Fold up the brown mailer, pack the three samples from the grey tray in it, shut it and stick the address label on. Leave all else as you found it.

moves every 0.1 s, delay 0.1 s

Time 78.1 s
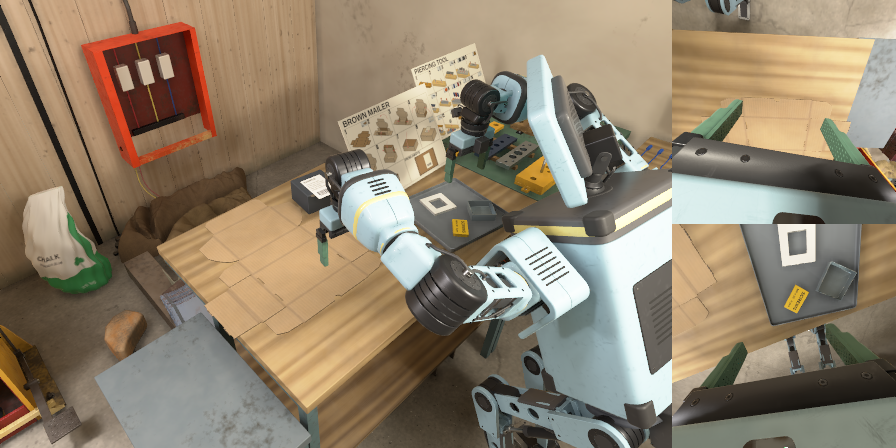C539 R583670510501600501584499554110e653634537 L503671435499600500416499445110e541632369

hold
R500498500 L500498500
R500493500e497501502 L500493500e496501498
R501486499e495499503 L500486499e493498497
R500481499e496493501 L500481500e494491498
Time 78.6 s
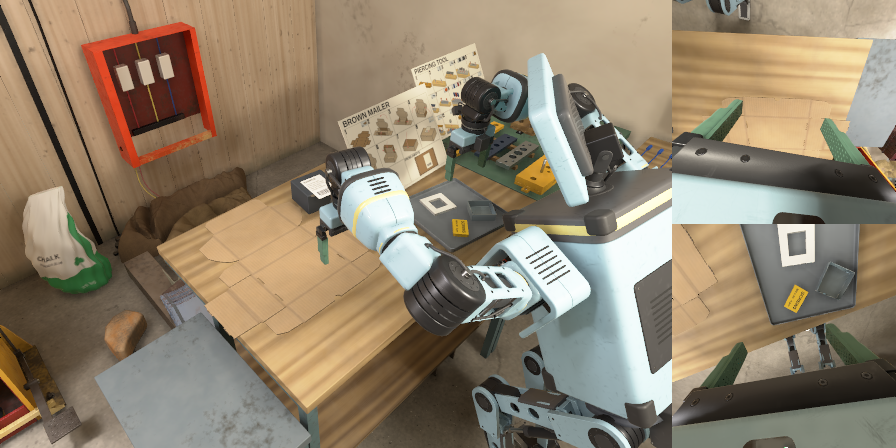C539 R584668510501600501584499554110e653634537 L503669435499600500416499445110e540632369

R500476500e497488498 L501476500500500500500e496487499
R500474500501500500500e497486497 L500475500e497485500
R501476500e498485497 L500476499e498484499
R500478500e499484498 L500478500501500500500e498483499
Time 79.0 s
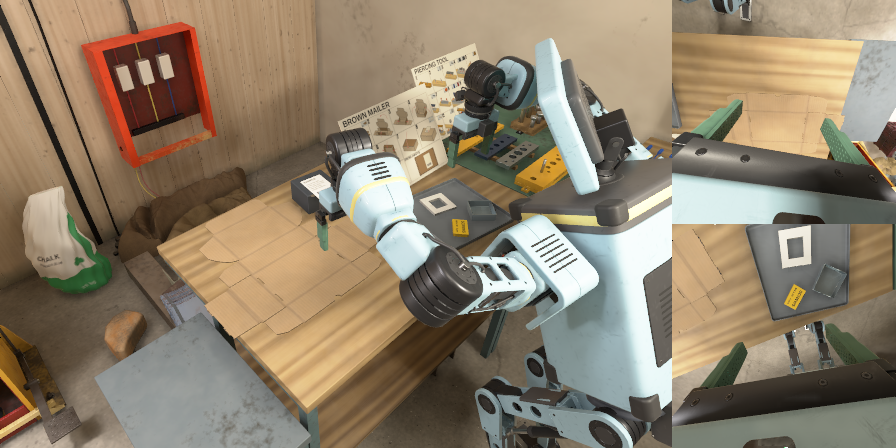C539 R584657510500600502584499554110e651629536 L503658435499600500416499445110e538627369

R500479500e500483498 L500479500e499482499
R500479499e501482497 L500479500e499481499
R500480500e501482497 L500479500e499481499
R500479500e501481497 L500479500e499481499
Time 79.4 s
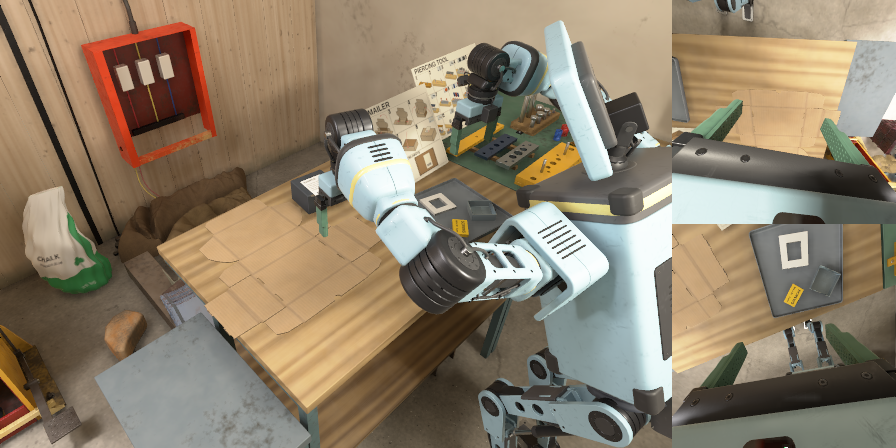C539 R584647510500600502584499554110e651621535 L503649435499600501416500445110e537619369

R500478500500500501500e501481497 L500479499500500501500e499480499
R500479500e502481497 L500480499e499480498
R501480500e502480495 L501479500e499478499
R500480500e501480494 L500480501e500477500
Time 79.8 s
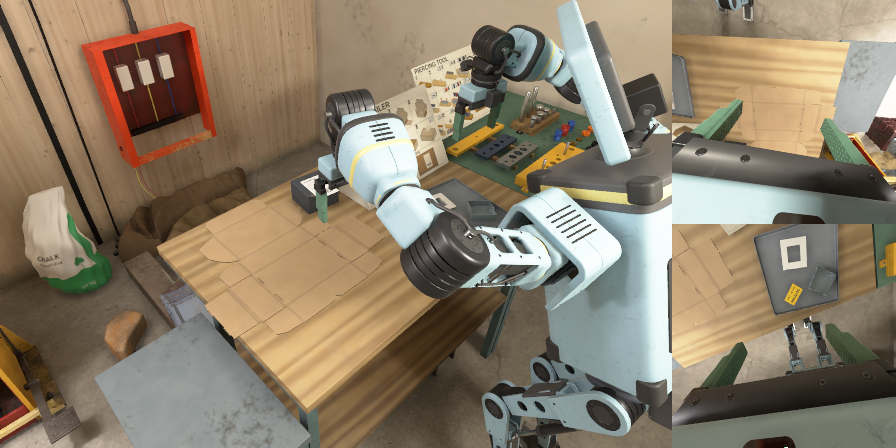C539 R584638510500600502584499554110e651613533 L504639434498600501416499445110e537610368

R499481500e500482494 L500481501e499478500
R499486501500500499500e501485495 L499486500499500499500e498479499
R499494501499500499500e501490496 L499493501e498484500
R499501502e500499500 L499500502e498495501
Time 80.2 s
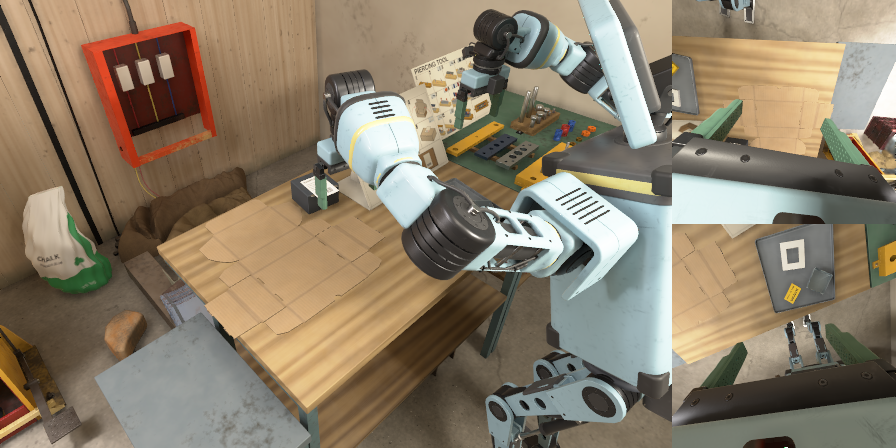C539 R584630510500600502584499554110e652605531 L503632434499600501416499445110e537600368

R500503502
R500499500 L500499500500500500500
hold
hold
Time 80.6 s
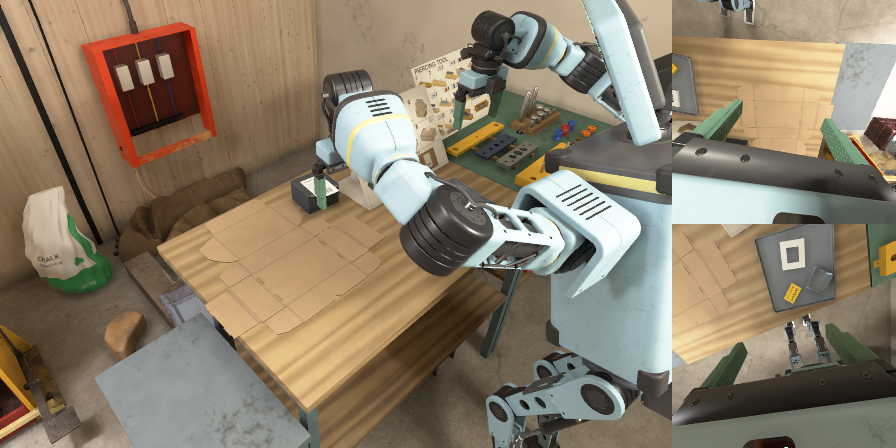C539 R583632511501600501584499554110e652605531 L503633435499600500416499446110e536599368

hold
B500502500
B500505501
L499500499 B500508502
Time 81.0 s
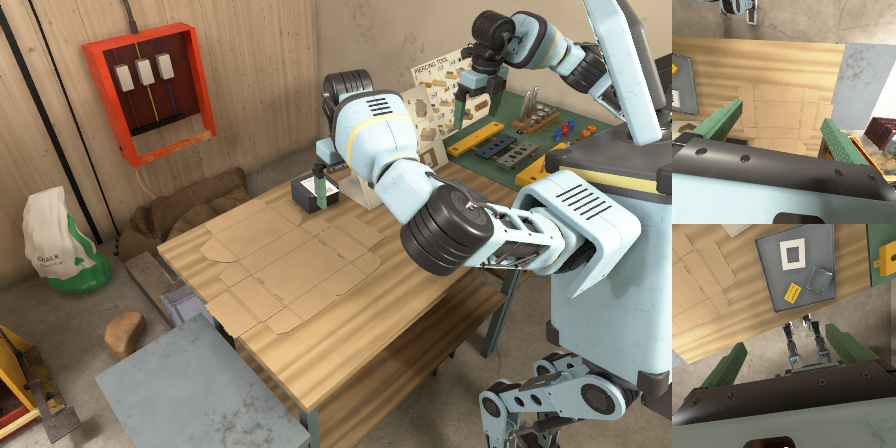C539 R583631510500600501584499554110e651605531 L503632435499600500416499445110e536599368

B499511503
B499513504
B499516504
B499519505
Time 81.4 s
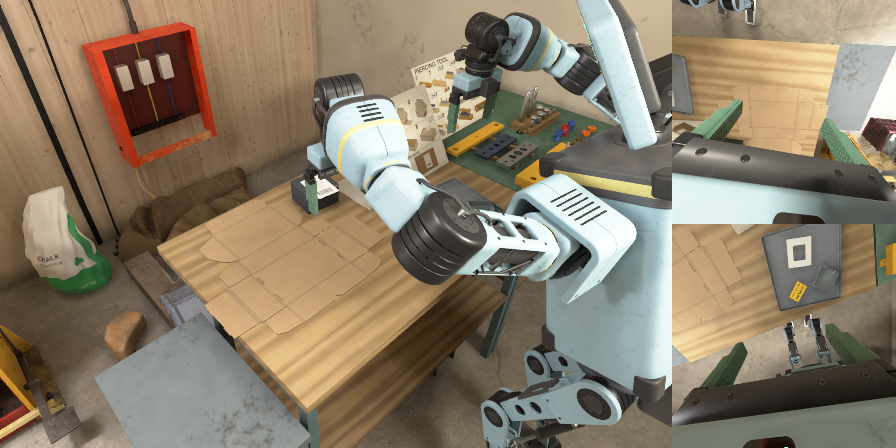C539 R578631506501600501583499555110e647605528 L499632430499600500417499445110e533599364

B499522506
B498525507
B498527507
B498529507
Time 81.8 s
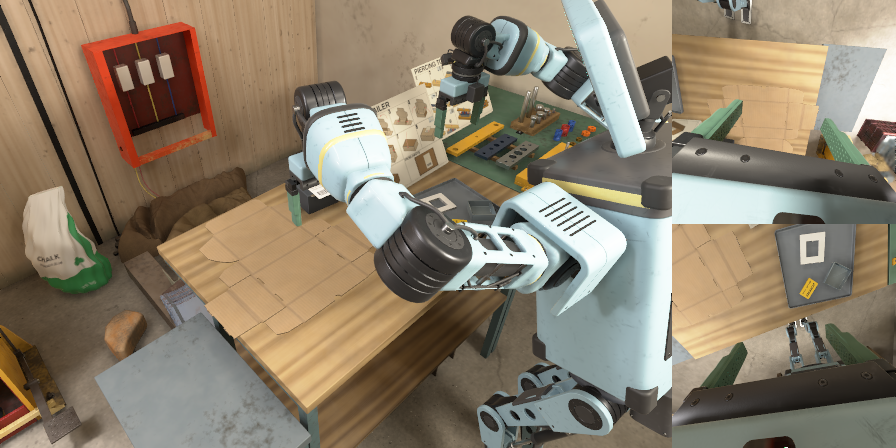C539 R569631499501600501582499557110e638605522 L490632421499600500418499443110e526599357

B498531508
B498532508
B498534509
B498535509
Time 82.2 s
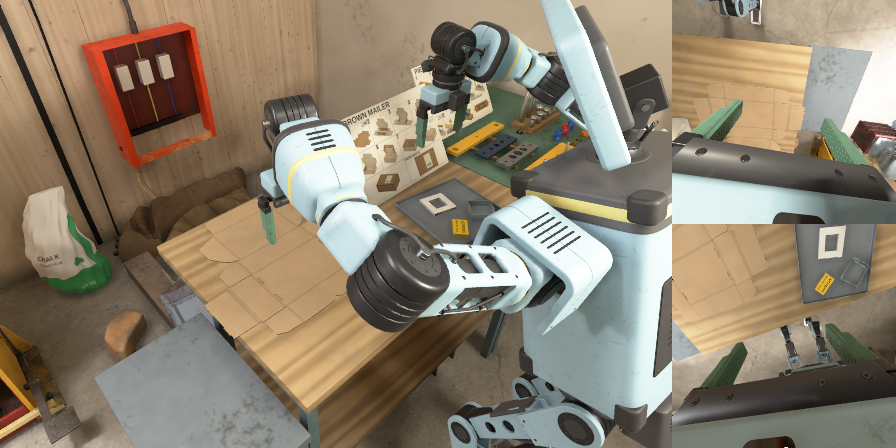C539 R556631488500600501581499559110e625605513 L480632409499600500419499441110e517599345

B498537510
B498538510
B497538510
B497538510
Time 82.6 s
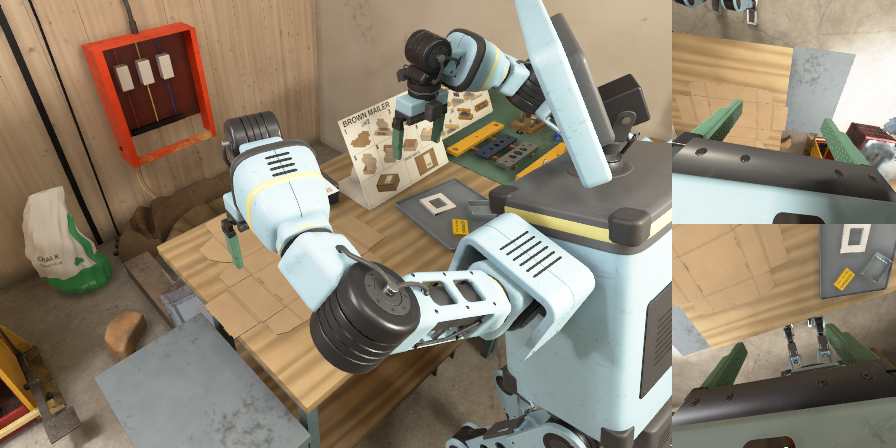C539 R541631475500600501579499561110e609605503 L467632393499600500421499439110e507599332

B498539510
B498539510
B497538510
B497538510
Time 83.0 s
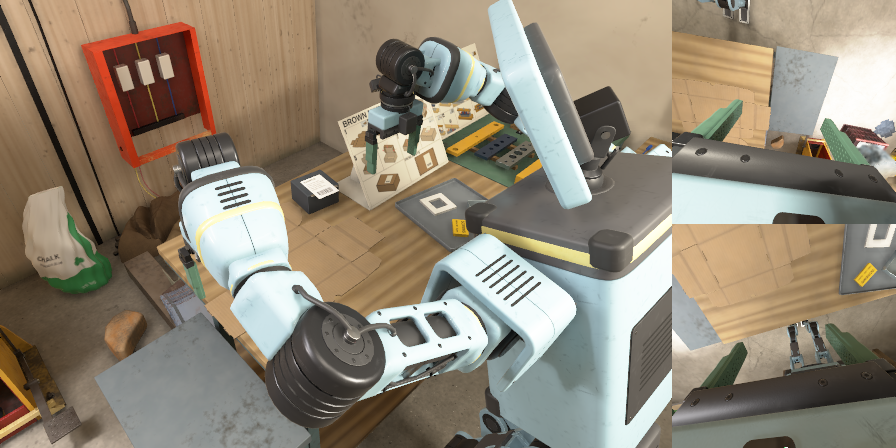C539 R526631461500600501577499564110e593605491 L455632377499600500423499436110e496599317

B498537509
B498536509
B498535509
B498534509
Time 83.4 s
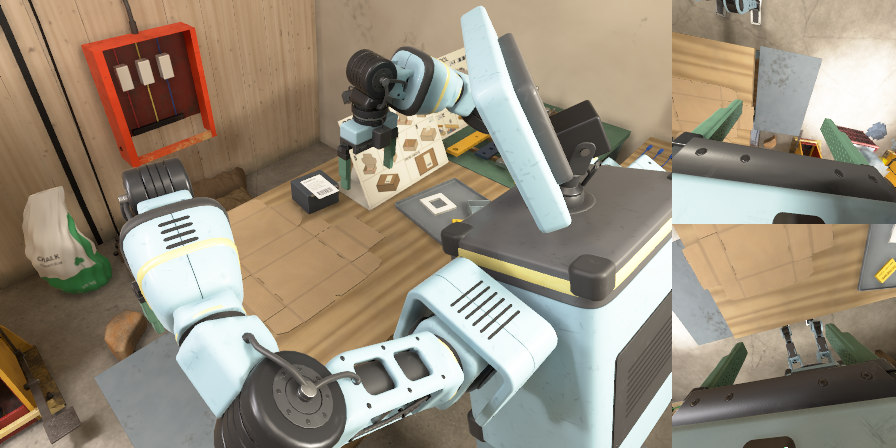C539 R512631448500600501575499566110e579605479 L443632361499600500425499434110e487599302

B498532508
B498530508
B498528507
B498526507
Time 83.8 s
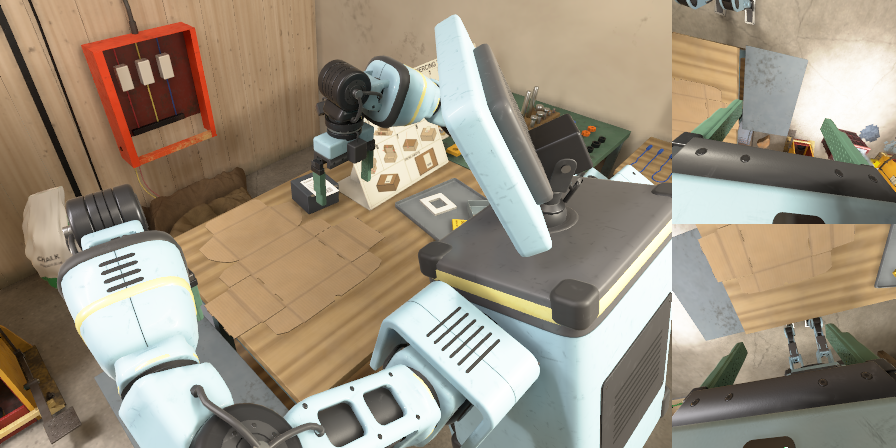C539 R501631435500600501574499568110e566605468 L434632347499600500427499432110e479599289

B499523506
B499521506
B499518505
B499516504
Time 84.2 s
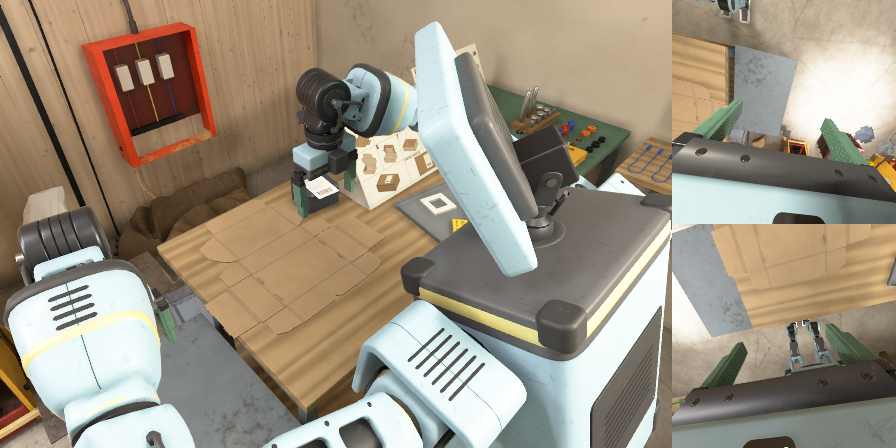C539 R492631427500600501572499569110e557605460 L428632337499600500428499431110e473599279

B499513503
B499510502
B500506502
B500503501
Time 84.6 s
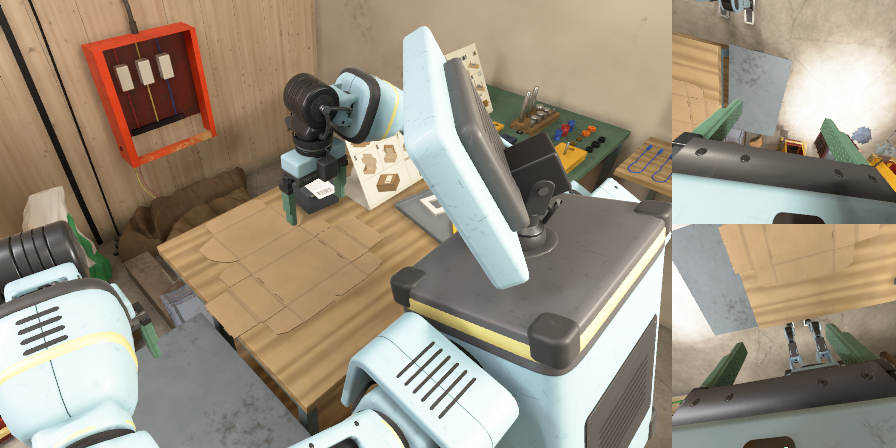C539 R488631422500600501572499570110e552605456 L424633332499600500428499430110e470599274

hold
hold
hold
hold
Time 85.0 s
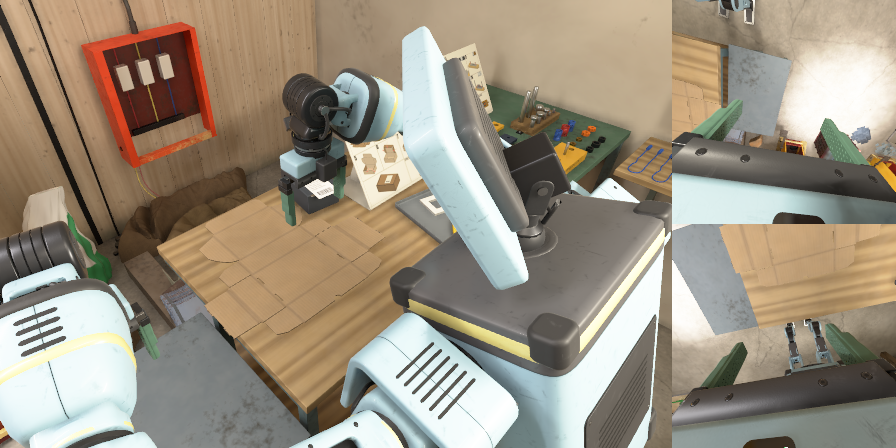C539 R488631422500600501572499570110e551605455 L424632332499600500428499430110e470599273

R512512520501500501500e520494522
R524524541503500503500e541487540
R530528551503501503500e547494544
R530528550502501503500e543506540
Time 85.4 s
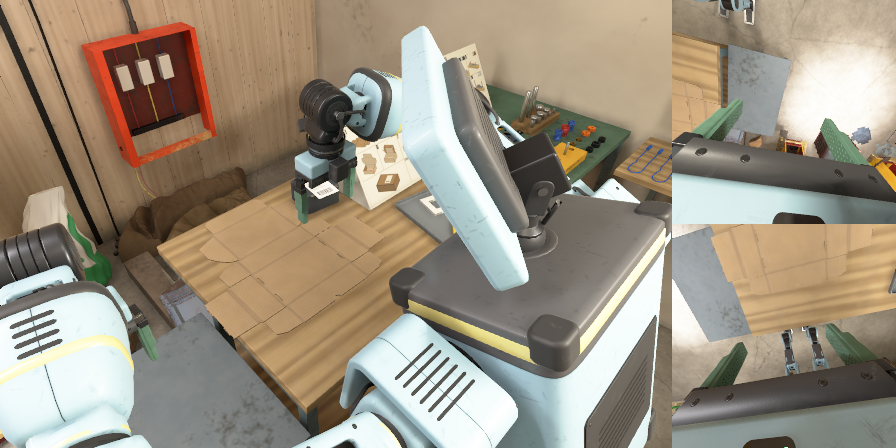C539 R495638433497600504572499570110e560602464 L424632332499600500428500430110e470599273

R528530548502500502500e541516537
R526528545503500502500e538516531
R522529541503500503500
R518534538502500502500
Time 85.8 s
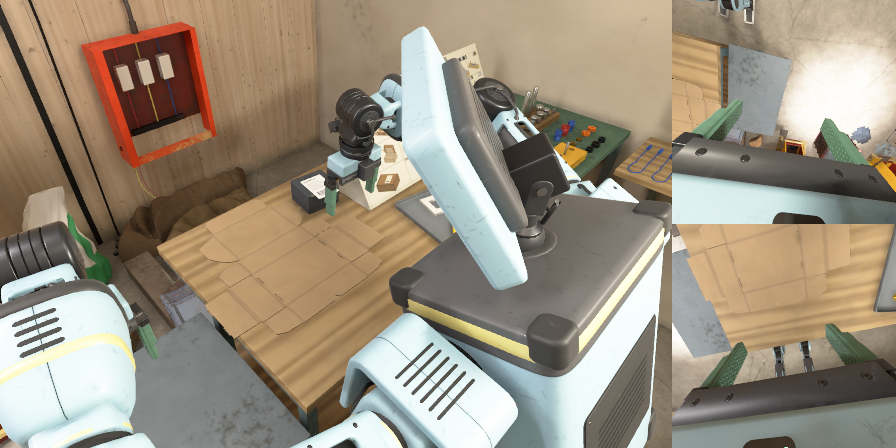C539 R507651453494600507572500569110e578607480 L424632332499600500428499430110e470599273

R511535534502501502500
R505540530502501502500
R498546524502501502500
R491550517
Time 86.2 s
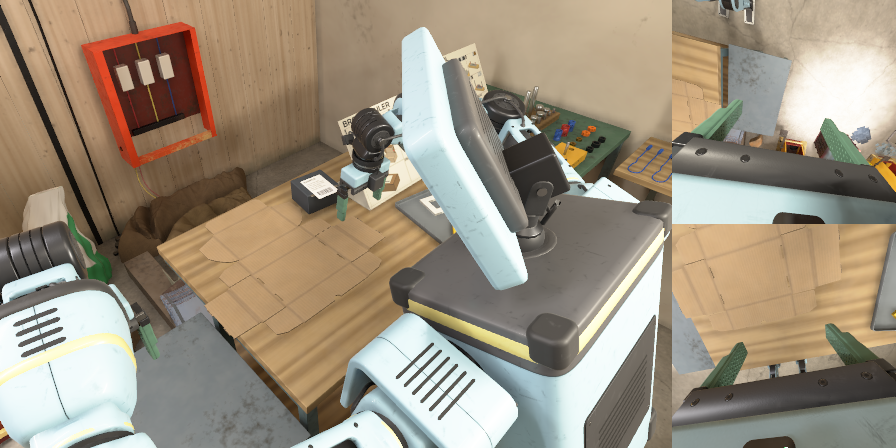C539 R511668468490599510572500569110e588617488 L424632332499600500428499430110e470599273

R483554511501500501500
R477555506502500501500
R474557503
R476553503501501501500
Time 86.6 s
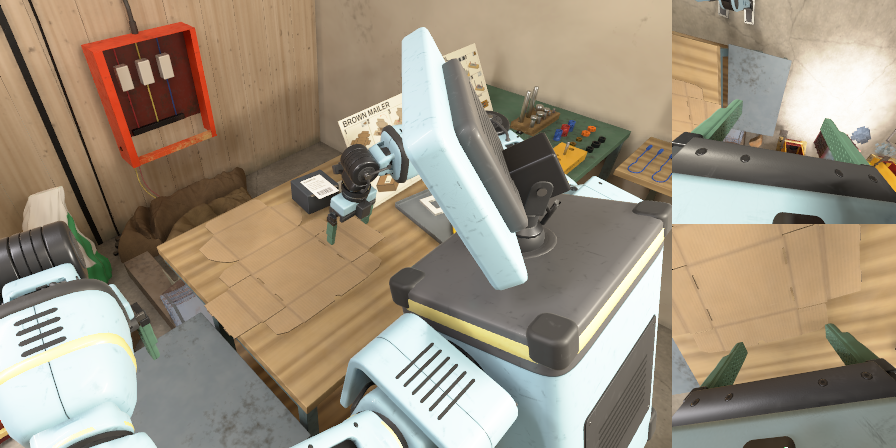C539 R503692472489599512573500569110e584629489 L424632332499600500428499430110e470599273

R485532502
R495510500501500501500
hold
hold
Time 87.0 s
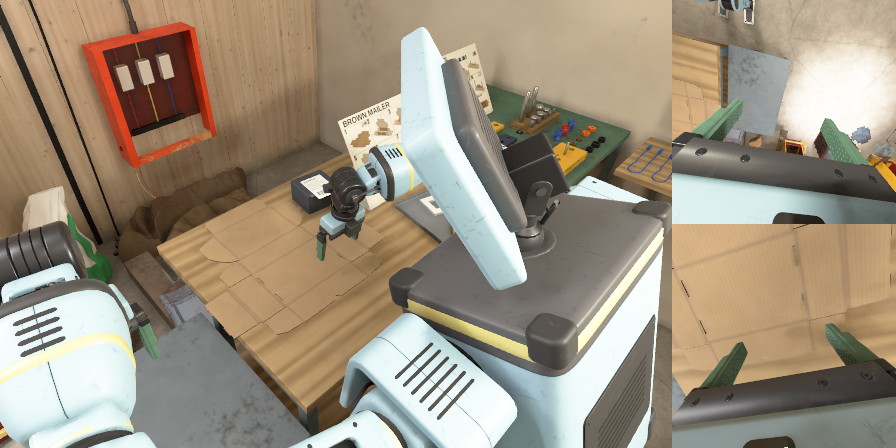C539 R498703473488598513573500568110e578637486 L424632332499600500428499430110e470599273

hold
L498501500
L495501498500498502500
L491502496501496504500
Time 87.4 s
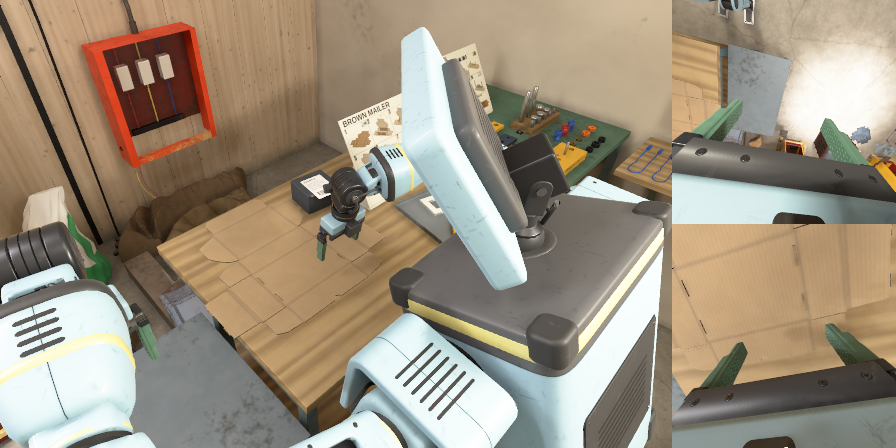C539 R498703472488598513573500568110e578637486 L424633332499600500429499430110e469599273

R500500500 L487503494502495505500
L482504492502493507500
L476505490502491509500
L472506488503490510500e501507493
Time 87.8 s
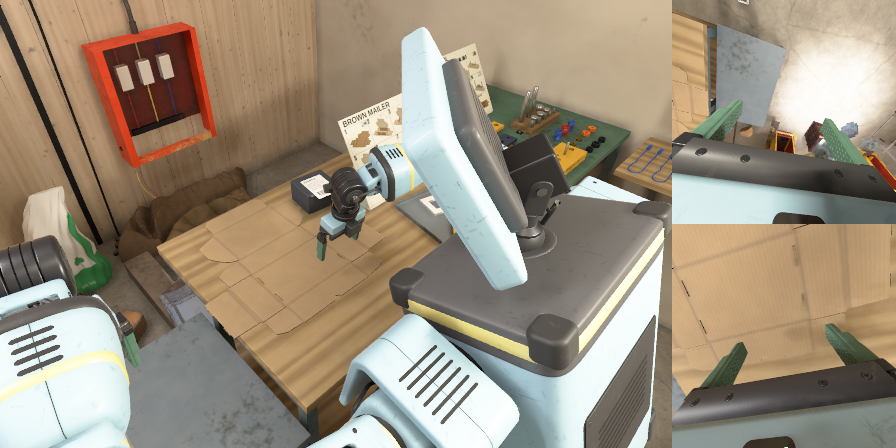C539 R498703472488598513573500568110e578637486 L417634329489599502436495423110e470601271

L469507486503489512500
L465506484503488514500
L462507483503488515500
L460506482504487516500
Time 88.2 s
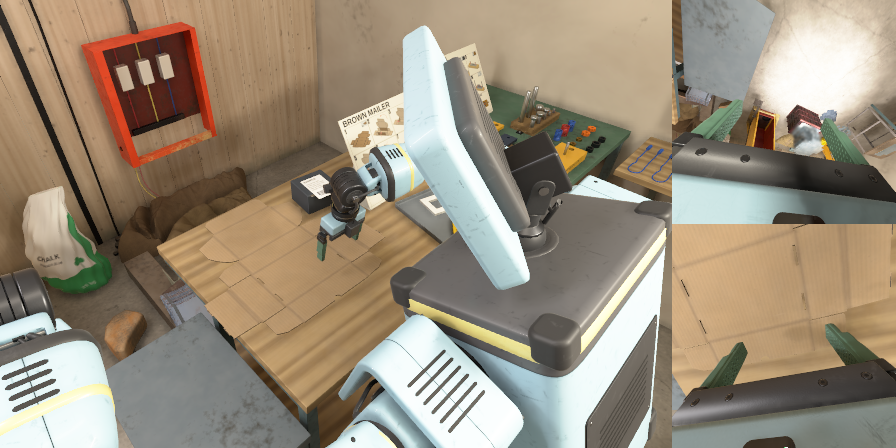C539 R498703472488598513573500568110e578637486 L402637322471596503452488413110e470606268

L458506480504487517500
L457505480504488518500e497521494
L457503481503489519500e496523495
L457502483503489520500e495522497
